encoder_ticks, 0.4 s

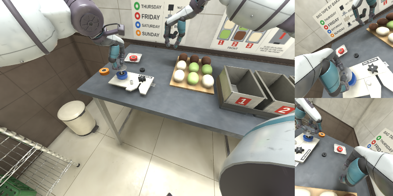R joints -13 94 64 107 97 -67 0, 670 -506 1002, -1 0 -100, 94 35 0, 7, tips 21 39 153, 24 78 155, 9 54 93. L joints 135 18 -89 104 72 -66 48, 702 -202 956, 1 0 -100, -74 67 -1, 9, tips 25 -36 133, 27 -75 135, 9 -56 79. Torso joints 277. Base. Camera 244 -46 1226, 56 -39 -73, -57 -82 0
1905,3116,2779,3263,3153,1284,2054,7,21,39,153,24,78,155,9,54,93,3583,2258,1041,3227,2866,1301,2599,9,25,-36,133,27,-75,135,9,-56,79,277,0,0,2048

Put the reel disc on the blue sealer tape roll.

1905,3116,2779,3263,3153,1284,2054,7,21,39,154,24,77,154,9,54,94,3575,2259,1037,3229,2857,1304,2602,0,25,-40,131,28,-69,133,9,-56,79,277,0,0,2048
